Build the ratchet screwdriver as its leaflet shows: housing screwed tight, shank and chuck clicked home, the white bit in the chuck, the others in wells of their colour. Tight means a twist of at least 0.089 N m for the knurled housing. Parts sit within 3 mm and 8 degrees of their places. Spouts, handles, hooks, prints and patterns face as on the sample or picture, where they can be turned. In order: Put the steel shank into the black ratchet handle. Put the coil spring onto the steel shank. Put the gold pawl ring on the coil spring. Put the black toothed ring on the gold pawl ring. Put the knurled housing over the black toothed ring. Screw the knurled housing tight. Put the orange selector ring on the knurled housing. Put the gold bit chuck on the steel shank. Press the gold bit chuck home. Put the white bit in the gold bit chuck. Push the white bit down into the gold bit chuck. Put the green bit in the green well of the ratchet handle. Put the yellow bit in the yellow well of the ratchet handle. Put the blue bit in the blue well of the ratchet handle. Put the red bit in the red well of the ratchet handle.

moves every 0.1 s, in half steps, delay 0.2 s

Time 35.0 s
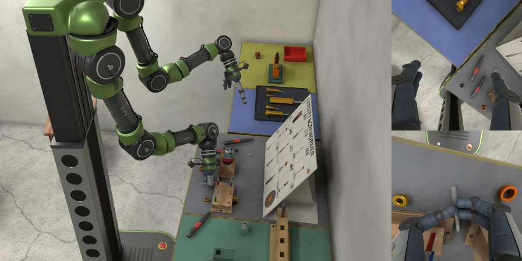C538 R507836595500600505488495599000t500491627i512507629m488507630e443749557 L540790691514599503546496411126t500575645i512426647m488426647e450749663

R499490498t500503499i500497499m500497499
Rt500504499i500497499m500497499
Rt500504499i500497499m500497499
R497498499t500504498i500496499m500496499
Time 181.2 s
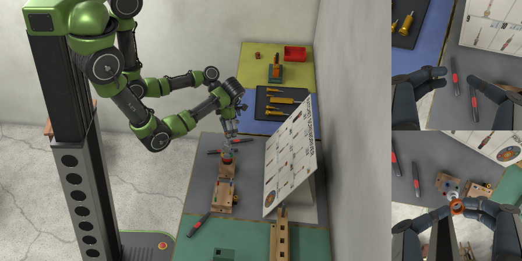C538 R527788613505598480529479407019t500481629i512517631m488518631e457744562 L541805661557582498496500400032t500525630i512476631m488476631e429752651

R497536499
R497542499
R497540499
R497532499
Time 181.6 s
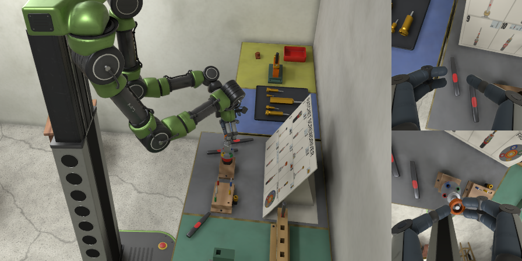C538 R527792613505598480529479407019t500481629i512517631m488518631e457744561 L541805661557582498496500400032t500525630i512476631m488476631e429752651

hold
hold
R499502498
hold
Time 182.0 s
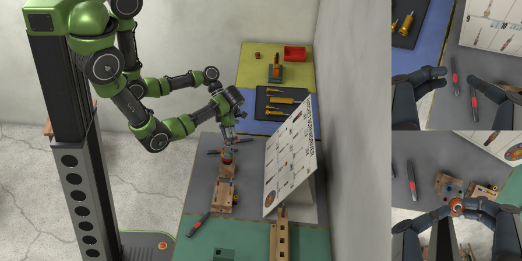C538 R527798613505598479529479407019t500481629i512517631m488518631e456744561 L541805661557582498496500400032t500525630i512476631m488476631e429752651

Rt500502499
Rt500501499
R497500499i500499500m500498499
Rt500501500m500499500
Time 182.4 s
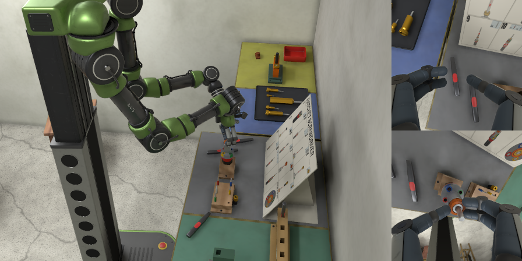C538 R527798613505598480529479407019t500481629i512517630m488518631e457744561 L541805661557582498496500400032t500525630i512476631m488476631e429752651

Rt500499500i500501500m500501500
Rt500498500i500502500m500503500
Rt500497500i500504500m500504500
Rt500496500i500505500m500505500
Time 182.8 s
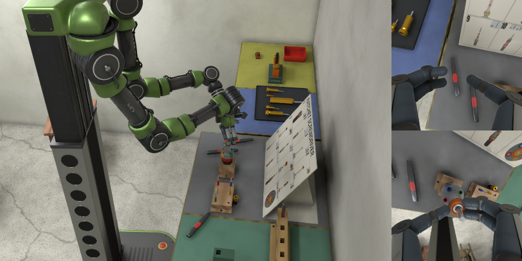C538 R527798613505598480529479407021t500480629i512518630m488518631e457744561 L541805661557582498496500400032t500525630i512476631m488476631e429752651

Rt500492500i500509500m500508500
hold
hold
hold
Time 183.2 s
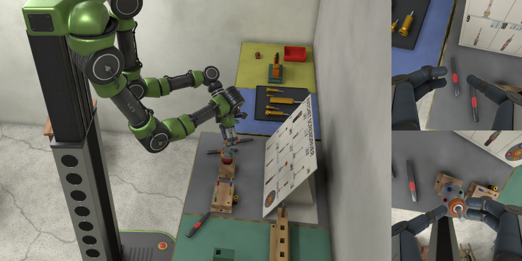C538 R527798613505598480529479407034t500474629i512525631m488525631e456744561 L541805661557582498496500400032t500525630i512476631m488476631e429752651

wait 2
R497484499t500500501
R497468499
R497448499
R497438499
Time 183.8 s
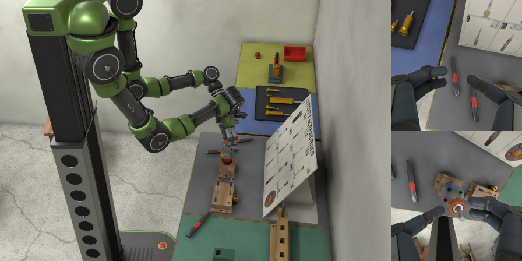C538 R527798613505598480529479407040t500471629i512528631m488528631e456744561 L541805661557582498496500400032t500525630i512476631m488476631e429752651

R497438497
R497448497
R497466497
hold
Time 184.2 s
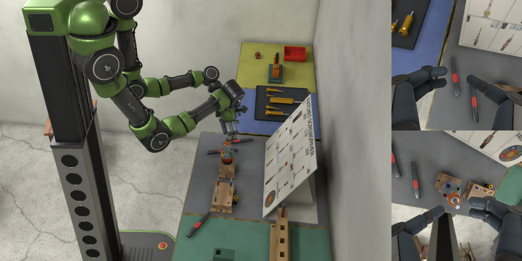C538 R527790613505598480529479407040t500471630i512528631m488528631e457744562 L541805661557582498496500400032t500525630i512476631m488476631e429752651

hold
hold
R499498498
hold
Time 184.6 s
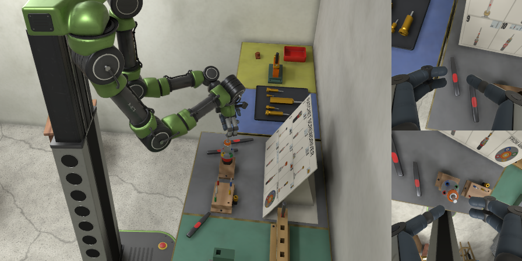C538 R526786613505598480529479407040t500471630i512528631m488528631e457744562 L541805661557582498496500400032t500525630i512476631m488476631e429752651

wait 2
Rt500498502i500502502m500502502
Rt500488510i500511510m500511510
Rt500471516i500528516m500528516
Rt500462513i500534514m500534513
Rt500468506i500529507m500529506
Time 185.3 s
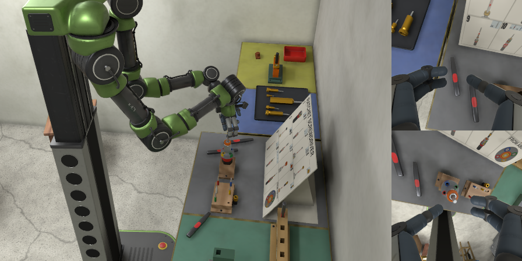C538 R527786613505598480529479407054t500464636i512535637m488535638e458743562 L541805661557582498496500400032t500525630i512476631m488476631e429752651

Ri500516501
Rt500492499i500510499m500511499
hold
hold
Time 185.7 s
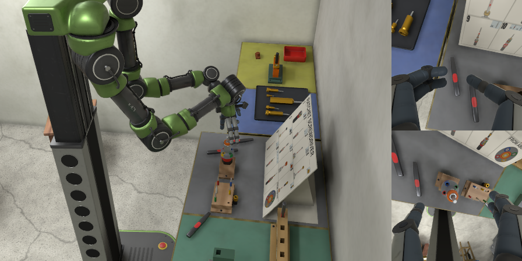C538 R527786613505598480529479407125t500427646i512569648m488569647e458743562 L541805661557582498496500400032t500525630i512476631m488476631e429752651

R499488484505502494500t500508500i500491500m500490500
R502476466511502488500t500512500i500488500m500487500
R504462440519504479500t500511500i500489500m500489500
R506452420524504476500t500510499i500490499m500489499
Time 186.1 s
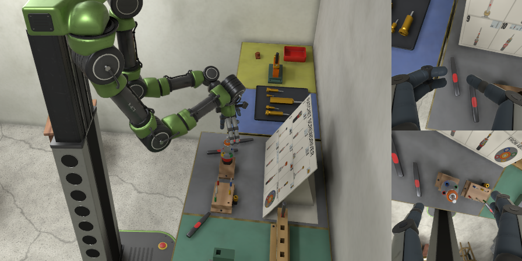C538 R527785612506598481529480406121t500430646i512568647m488568647e457744562 L541805661557582498496500400032t500525630i512476631m488476631e429752651

R506456408525506473500t500511500i500490500m500489500
R507466403524506476500t500511500i500490500m500488500
R508490405521508481500t500511500i500489500m500488500
R509510411517508488500t500511500i500489500m500488500
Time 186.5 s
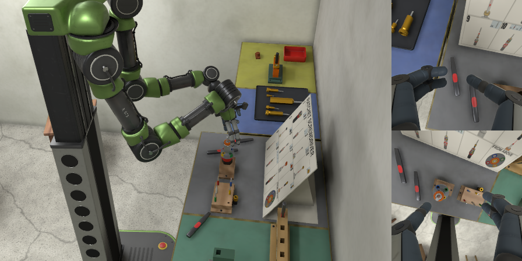C538 R528778601518598492524488404093t500444646i512555647m488554647e450748554 L541805661557582498496500400032t500525630i512476631m488476631e429752651

R511538417513506496500t500511500i500489500m500488500
R511562423509506503500t500511500i500489500m500488500
R511590427504506511500t500512500i500488500m500488500
R510608432502506518500t500512500i500488500m500488500
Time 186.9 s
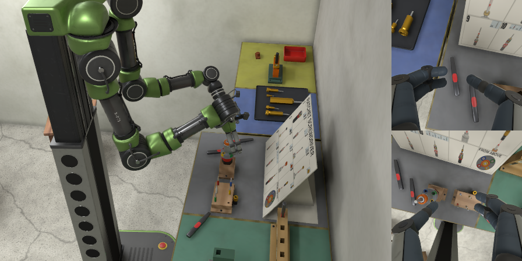C538 R530780587524597501520496402067t500457646i512542647m488540647e442750546 L541805661557582498496500400032t500525630i512476631m488476631e429752651

R509620434499504523500t500512500i500488500m500488500
R509626436497504524500t500509500m500494500
R508622441497504524500t500505499i500496499m500497499
R508614445498504521500t500504500i500496500m500497500
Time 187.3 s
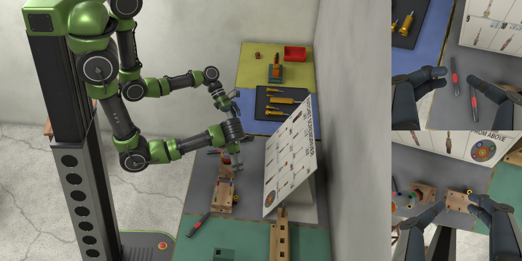C538 R532797577514599502518499402039t500471646i512528647m488526647e442750544 L541805661557582498496500400032t500525630i512476631m488476631e429752651

R505592456499504517500t500503499i500498499m500498499
R504570465498502513500t500505498i500496499m500496499
R502542479t500501500i500499500m500500501
Rt500503500i500497500m500498500
